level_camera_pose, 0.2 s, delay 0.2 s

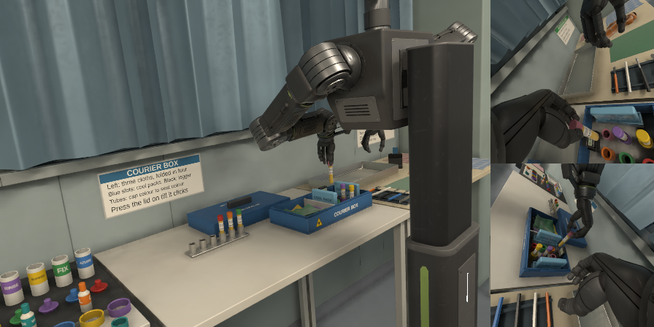R 497 268 1442, 0 100 -1, -100 0 6, 32, tips 13 17 105, 18 62 105, 4 62 105, -11 62 102, -23 63 92. L 306 291 1390, 0 100 0, -19 0 -98, 12, tips 12 -26 104, 18 -50 105, 3 -51 105, -11 -45 102, -23 -47 92. Base. Camera 473, -2 19 98, 99 10 0
R624567611500600499400500506032t500500500i500500500m500500500r500500500l500500500 L577573597500600500481500402012t500500500i500500500m500500500r500500500l500500500 B500500500

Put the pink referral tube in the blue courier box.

R624567610500600499400500505032 L580585600500600501481501402000t501487497i500508498m500505498r500499500
